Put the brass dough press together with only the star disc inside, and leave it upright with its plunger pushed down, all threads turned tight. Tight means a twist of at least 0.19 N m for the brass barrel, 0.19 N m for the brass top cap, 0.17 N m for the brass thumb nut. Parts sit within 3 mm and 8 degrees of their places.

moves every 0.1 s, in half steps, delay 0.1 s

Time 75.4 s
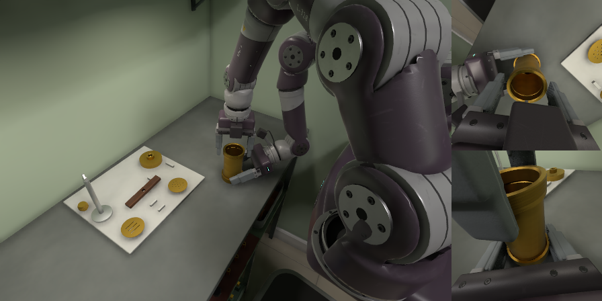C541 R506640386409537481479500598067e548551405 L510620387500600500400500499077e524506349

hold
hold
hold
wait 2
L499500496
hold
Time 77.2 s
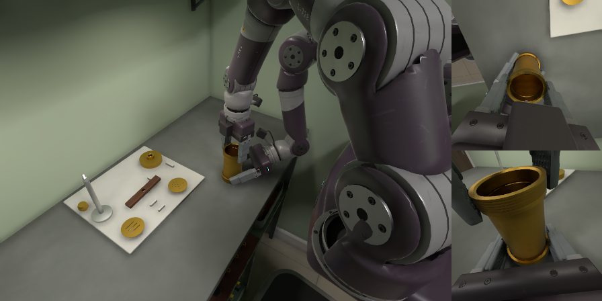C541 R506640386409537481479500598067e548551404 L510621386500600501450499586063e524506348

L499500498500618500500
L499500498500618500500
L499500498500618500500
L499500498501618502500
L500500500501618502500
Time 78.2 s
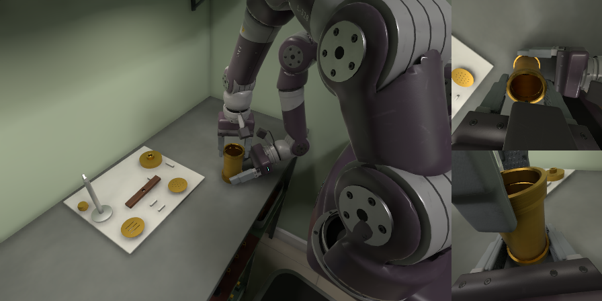C541 R506640386409537481479500598067e548551405 L510621386501600500599499486063e524506348

L502500499501618502500
L502500499501616502500
L502500499500616500500
L502500499500618500500
L502500499500618500500
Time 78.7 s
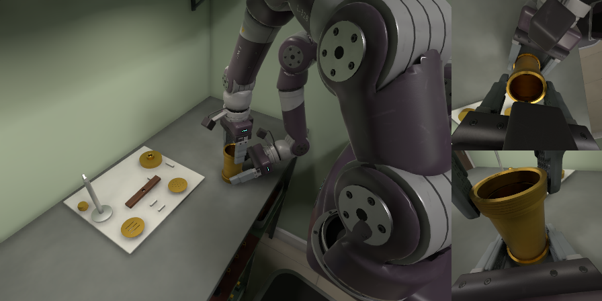C541 R506640386409537481479500598067e548551405 L510621386500600500530500405063e524507348

L502500499503618501500
L501500497502618499500
L501500497500618500500
L503500497500608500510
L503500497500566500500
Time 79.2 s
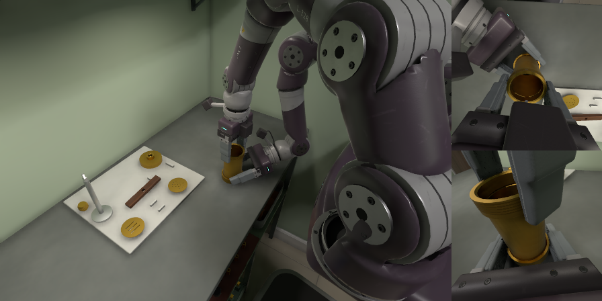C541 R506640386409537481479500598067e548551404 L510621386500600500427500431063e524507348

L501500497502524499500
hold
L499498498501490502500
L502498499501448502500
L502498499500406500500
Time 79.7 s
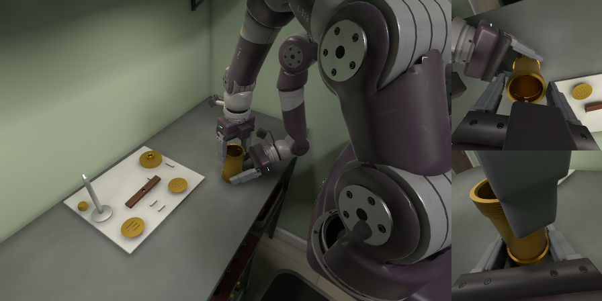C541 R506640386409537481479500598067e548551404 L510621386500600500420500440073e524507348

L501498497500386500500
L499498498500382500500
L501498497500382500500
L501500497500382500500
L501500497500382500500
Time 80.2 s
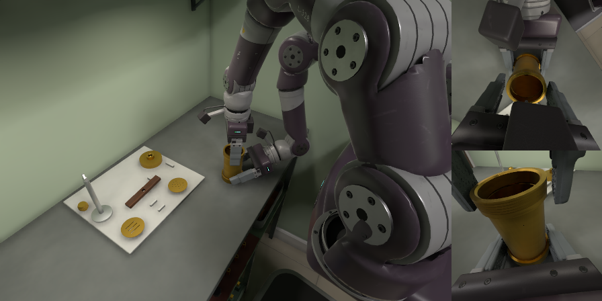C541 R506640386409537481479500598067e548551404 L510621386500600500515500401073e524507348

L502498499500382500500
L502498499500382500500
L501498497500382500500
L499498498500382500500
L499498498500382500500
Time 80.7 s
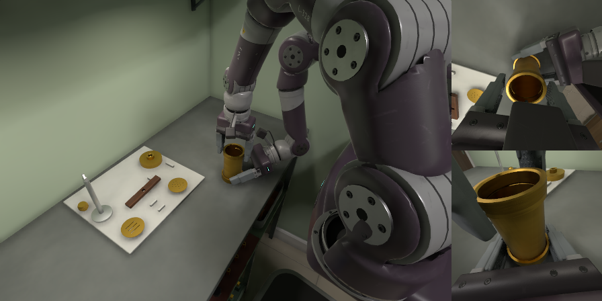C541 R506640386409537481479500598067e548551405 L510621386500600500596500470073e524507348

L501498497500382500500
L501498497500390500500
L501498497500432500500
hold
L502500499500498500500
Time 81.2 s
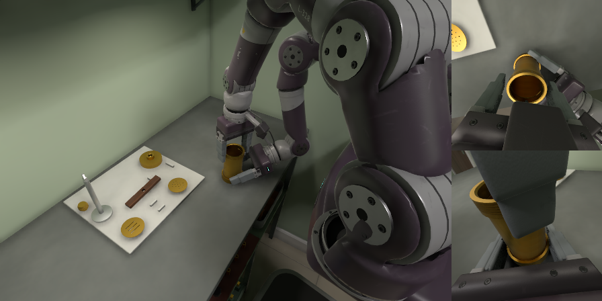C541 R506640386409537481479500598067e548551405 L510621386500600500584500553073e524507348

hold
L501498497
L501498497500500500460
L501498497500500500460
L501498497500500500460
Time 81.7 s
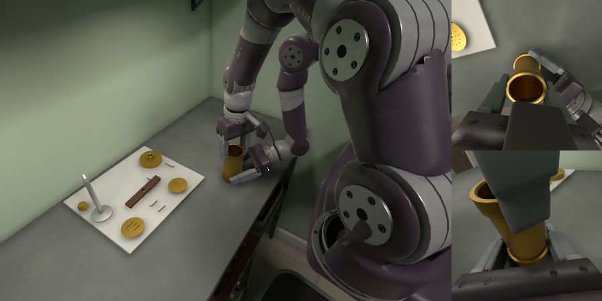C541 R506640386409537481479500598067e548551405 L510621386500600500584500554062e524507348

L499498498500500500490
L499498498500508500490
L501498497500550500490
L501498497500594500500
L501498497500614500500
L501498497500618500500
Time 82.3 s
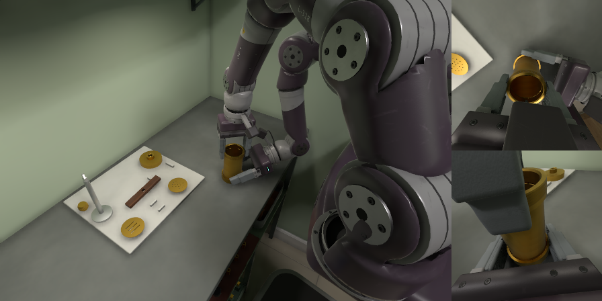C541 R506640386409537481479500598067e548551404 L510621386500600500600500508062e524507348

L501498497500618500500
L501498497500616500500
L501498497500616500500
L501498497500618500500
L501498497500618500500
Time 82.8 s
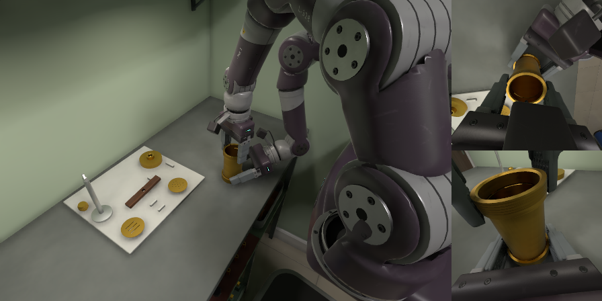C541 R506640386409537481479500598067e548551405 L510621386500600501551500414062e524507348

L501498497500618500500
L499498498500618500500
L499498498500618500500
L501498497500616500500
L501498497501608502511
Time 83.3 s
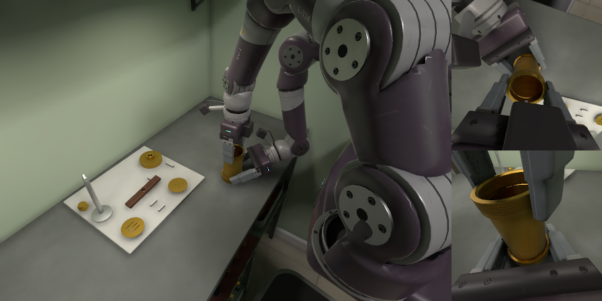C541 R506640386409537481479500598067e548551404 L510622386501600501444501417062e524507348

L499498498501568502500
L499498498500524500500
hold
L502498499500490500500
L502498499500450500500
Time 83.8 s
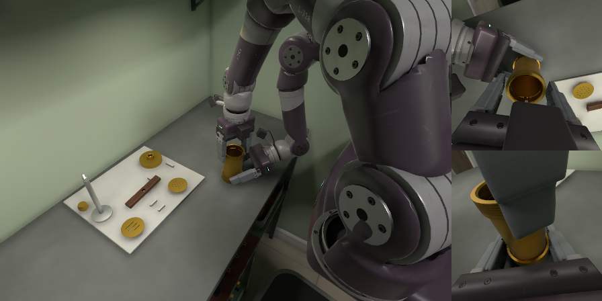C541 R506640386409537481479500598067e548551405 L510622386500600501416500446073e524507348

L501498497500406500500
L501500497500384500500
L501500497500382500500
L501498497500382500500
L499498498500382500500
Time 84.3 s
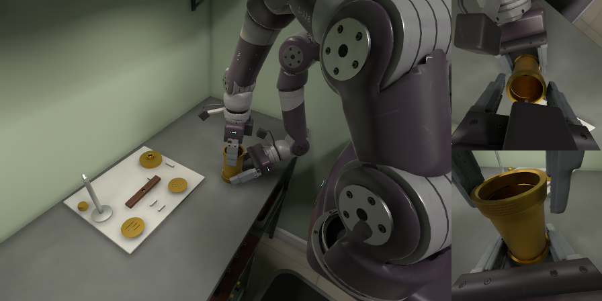C541 R506640386409537481479500598067e548551405 L510622386500600501492501400073e524507348

L500498500500382500500
L502498499500382500500
L501498497500382500500
L501498497500382500500
L501498497500382500500
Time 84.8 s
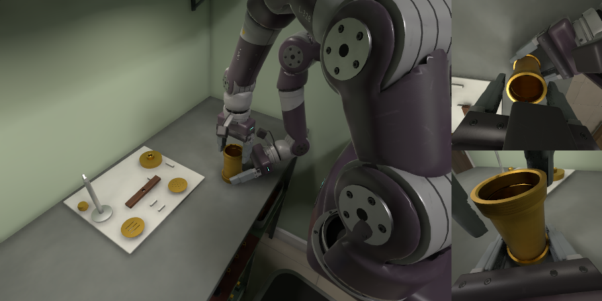C541 R506640386409537481479500598067e548551405 L510622386500600501587500450073e524507347

L501498497500382500500
L501498497500384500500
L502498499500382500500
L502498499500382500500
L501500497500382500500
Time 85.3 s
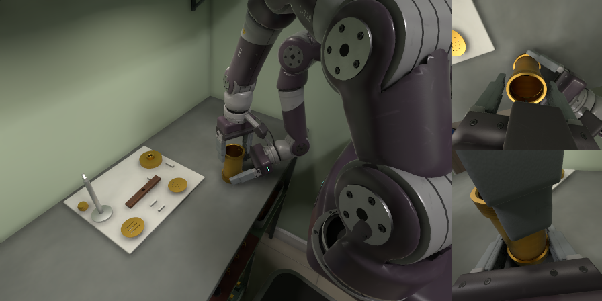C541 R506640386409537481479500598067e548551405 L510621386500600500582500557073e524507347

L501500497500382500500
L501498497500382500500
L501498497502382499500
L499498498502382499500
L499498498500384500500
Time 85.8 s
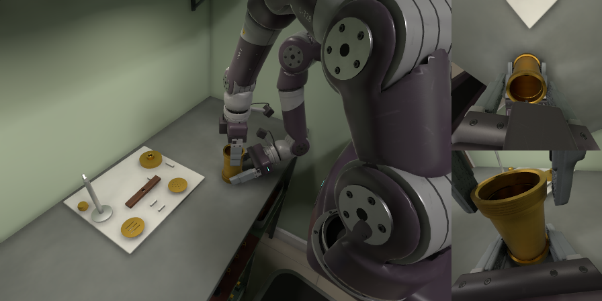C541 R506640386409537481479500598067e548551405 L510622386500600501484499599073e524508347

L501498497500382500500
L502498499501382502500
L502498499501382502500
L501498497500382500500
L501498497500392500460
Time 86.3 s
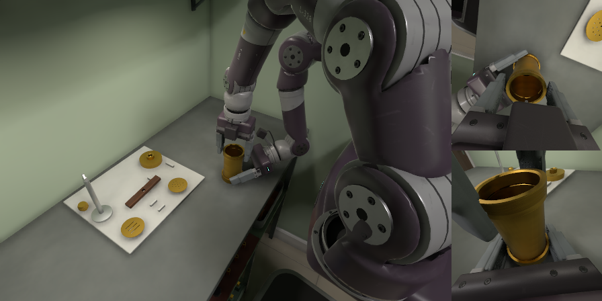C541 R506640386409537481479500598067e548551405 L510622386500600500404500529073e524508347

L499498498500432500460
L500498500500476500460
L500498500501498502490
L501500497503510501490
L501500497502550499490
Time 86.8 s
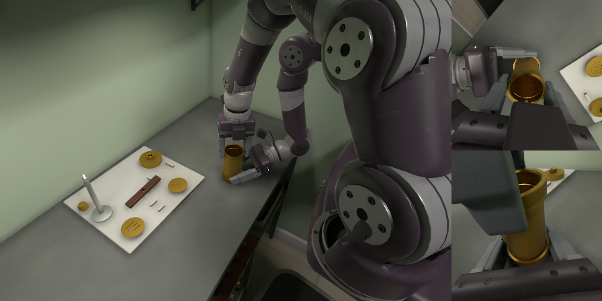C541 R506640386409537481479500598067e548551405 L510621386500600500401500488063e524508347

L501500497500594500500
L501500497500614500500
L501500497500618500500
L501500497498618501500
L501500497498618501500
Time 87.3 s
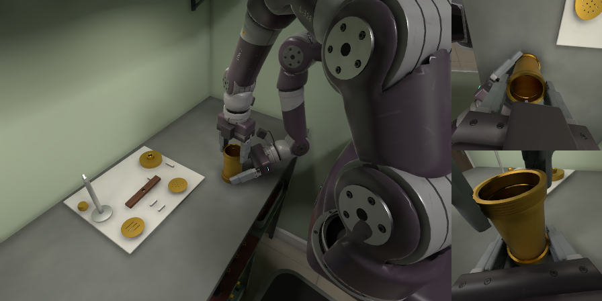C541 R506640386409537481479500598067e548551404 L510622386500600501431500572063e524508347

L501500497500618500500
L501500497500618500500
L501500497500618500500
L499500498500618500500
L499500498500616500500
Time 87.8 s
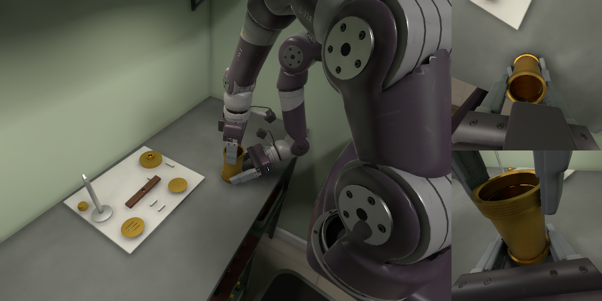C541 R506640386409537481479500598067e548551404 L510622386500600501536499593063e524508347

L499500498500618500500
L499500498501618502500
L499500498501618502500
L501498497500618500500
L501498497500618500500
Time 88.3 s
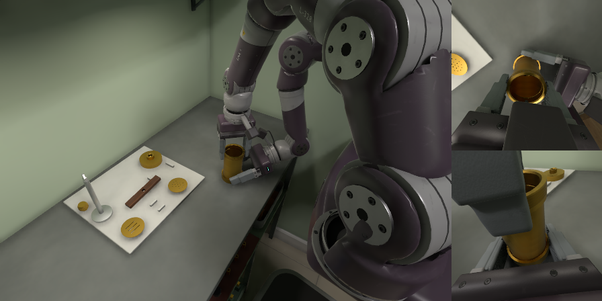C541 R506640386409537481479500598067e548551404 L510622386500600501600499508063e524508347

L501498497501618502500
L501500497501618502500
L499500498501616502500
L499498498501618502500
L501498497501618502500
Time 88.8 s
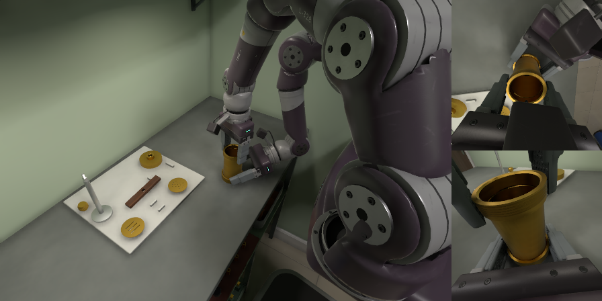C541 R506640386409537481479500598067e548551404 L510622386501600500551500414062e524508347

L501500497501618502500
L501500497501618502500
L501498497500618500500
L501500497500618500500
L501500497500610500500
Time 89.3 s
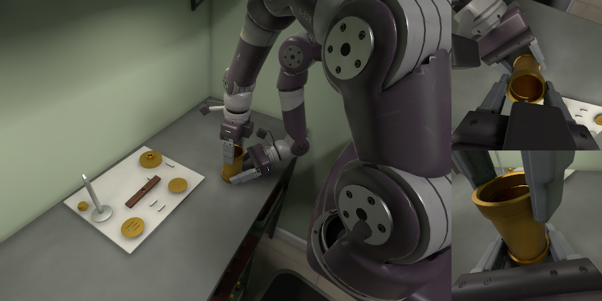C541 R506640386409537481479500598067e548551405 L510622386500600500444500417062e524508347

L501498497500568500500
hold
hold
hold
L501498497500500500511
hold
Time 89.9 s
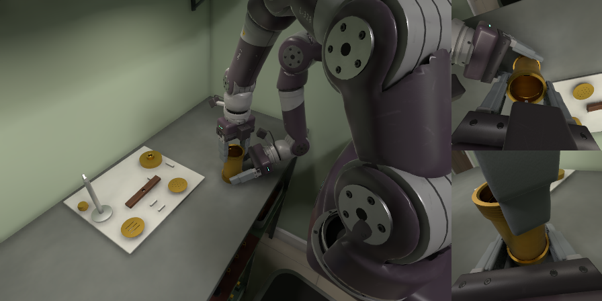C541 R506640386409537481479500598067e548551405 L510622386500600500416500446062e524508347

hold
hold
L500498500502474499500
L499500498502430499500
L501500497500400500500
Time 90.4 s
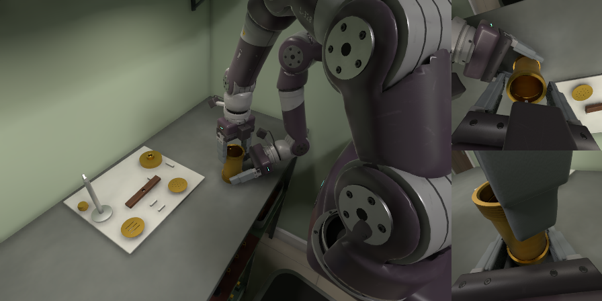C541 R506640386409537481479500598067e548551405 L510622386500600500420501440073e524508347

L501498497500390500500
L502498499500390500500
L501498497500390500500
L501498497500390500500
L499498498500390500500
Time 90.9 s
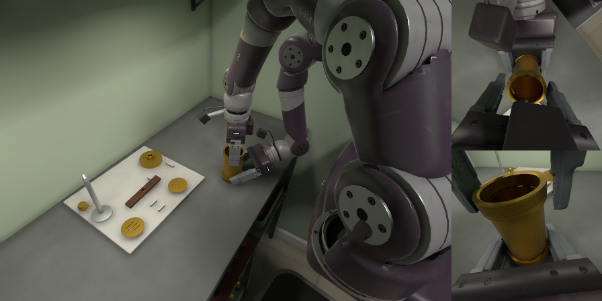C541 R506640386409537481479500598067e548551405 L510622386500600501507501400073e524508347

L500498500498390501500
L501498497500390500500
L501498497500390500500
L501498497500390500500
L502498499500390500500
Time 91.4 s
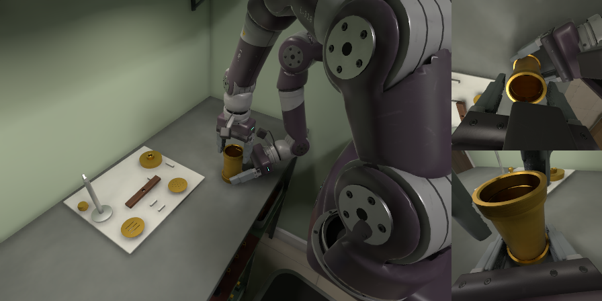C541 R506640386409537481479500598067e548551405 L510622386500600501590500457073e524508347

L501500497500390500500
L501500497500390500500
L501498497500388500500
L501498497500390500500
L500498500502390499500
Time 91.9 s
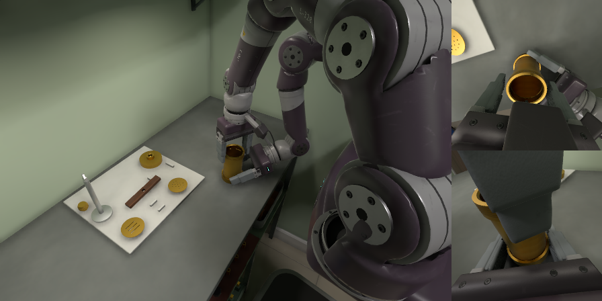C541 R506640386409537481479500598067e548551405 L510622386500600500582500557073e524508347

L500498500502390499500
L501498497500390500500
L501498497500390500500
L501498497500388500500
L501498497500390500500
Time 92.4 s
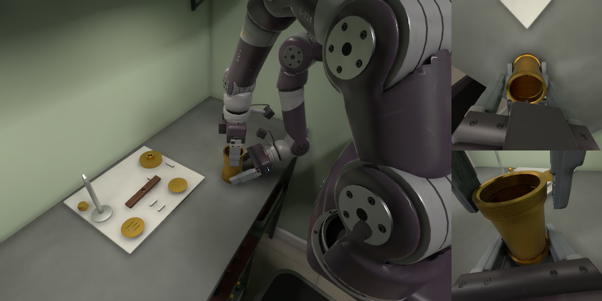C541 R506640386409537481479500598067e548551405 L510622386500600500491500600073e524508347

L501498497501390502500
L502498499501416502460
L502498499500460500460
L501498497500490500460
L501500497500500500490
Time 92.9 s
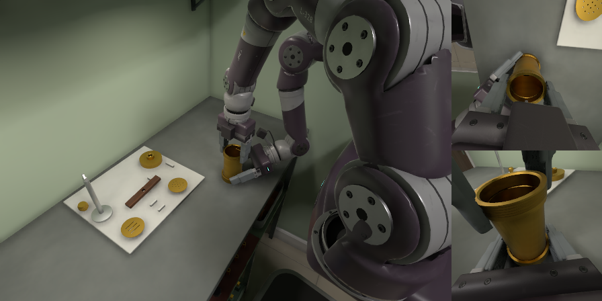C541 R506640386409537481479500598067e548551405 L510622386500600500422500562063e524508347

L499500498500526500490
L499500498500568500490
L501500497500598500500
L501500497500606500500
L499500498500606500500
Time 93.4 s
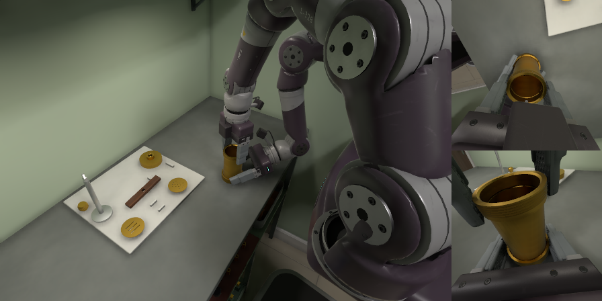C541 R506640386409537481479500598067e548551404 L510622386500600501456499590063e524508347

L499500498500608500500
L501500497500608500500
L501500497500606500500
L499500498500606500500
L499500498500608500500
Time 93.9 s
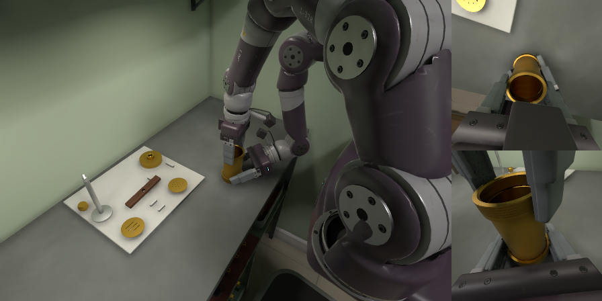C541 R506640386409537481479500598067e548551404 L510622386500600501553499585063e524508347

L501500497500608500500
L501500497500606500500
L501500497500606500500
L499500498500608500500
L499500498500608500500
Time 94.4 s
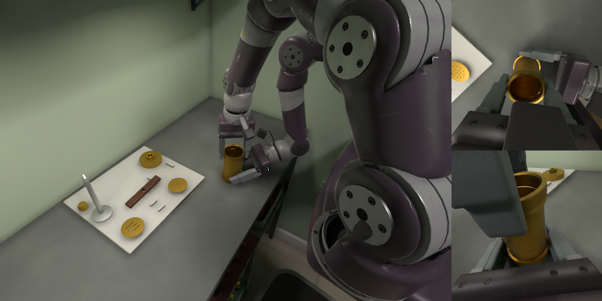C541 R506640386409537481479500598067e548551404 L510622386500600501600500499063e524508347

L501500497501606502500
L501500497501606502500
L499500498500608500500
L499500498500608500500
L501500497501606502500
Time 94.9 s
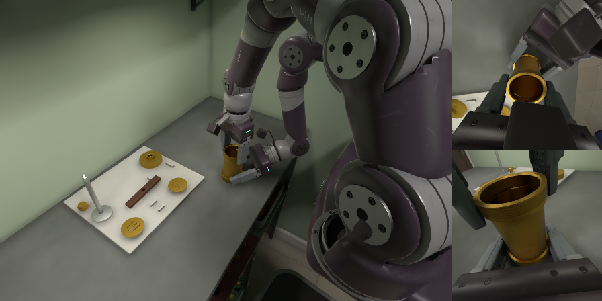C541 R506640386409537481479500598067e548551404 L510622386501600500551500414063e524509347

L501500497501598502500
L499500498500582500500
L499500498500564500500
L501500497500546500500
L501500497500528500500
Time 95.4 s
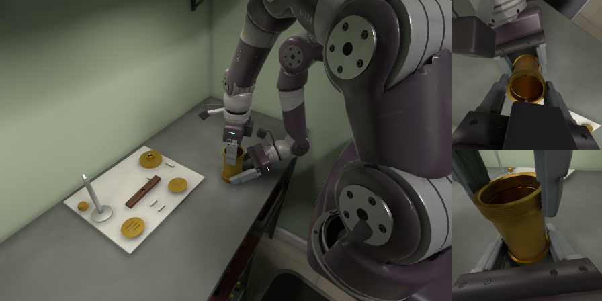C541 R506640386409537481480500598067e548551404 L510622386500600500471500404063e524509347

L501498497500514500500
hold
hold
L499498498500502500513
hold
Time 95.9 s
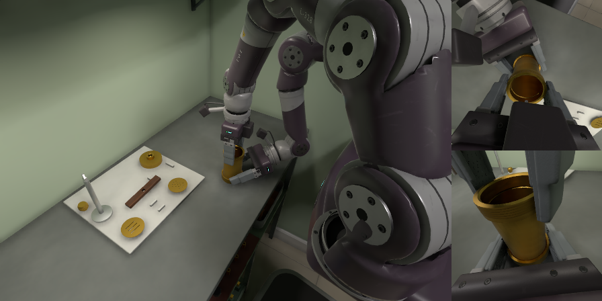C541 R506640386409537481480500598067e548551404 L510622386500600500459500409063e524509347

hold
L502498499
L502496499500496500500
L499478498500480500500
L494458496503460501500
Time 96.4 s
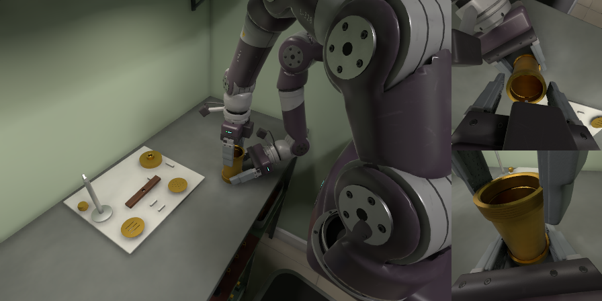C541 R506640386409537481479500598067e548551405 L510622386500600500459500409076e524509347

L476446485504434501500
L455446474504416501466
L437456465507408502500
L427466460509406501500
L419472457509406501500
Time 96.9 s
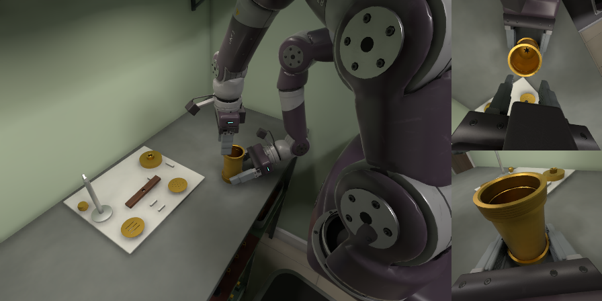C541 R506640386409537481479500598067e548551405 L501610382498600505522505402042e521499338

L414476454510408503500
L411480451511408502500
L408482450513406502500
L404484449513406502500
L403484447515408501500
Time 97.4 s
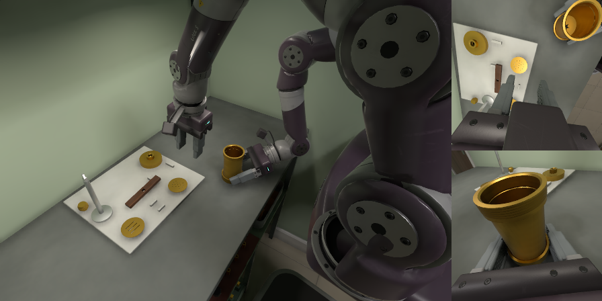C541 R506640386409537481479500598067e548551405 L477604370491599511589513456042e512495327

L403486447516408503500
L404486449516408503500
L403484447520406502500
L405484447520408502500
L408484450520414502500
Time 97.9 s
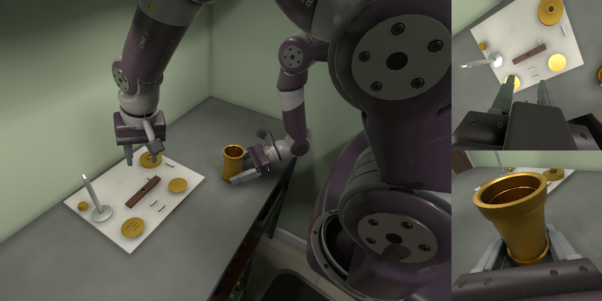C541 R506640386409537481479500598067e548551405 L450600356480597515590512542042e503496318

L416486453520420502500
L434488464517438500500
L457492475511458502500
L478496486505478502500
hold
